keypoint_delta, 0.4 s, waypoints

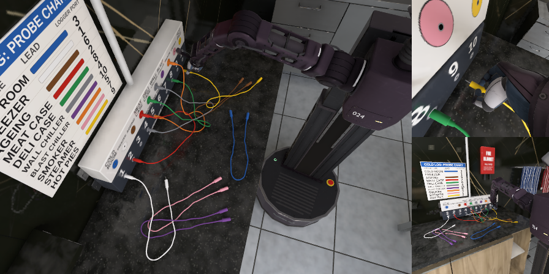R -107 852 831, -44 88 -14, 27 28 92, 2, tips 16 28 90, 15 47 91, 5 37 52, -8 36 47, -18 35 43. Base. Camera 903, -3 87 50, 100 3 0

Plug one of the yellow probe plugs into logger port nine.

R491500503503502502500499494t501507497i501494497m500500500r500499501l500500500 B500500500
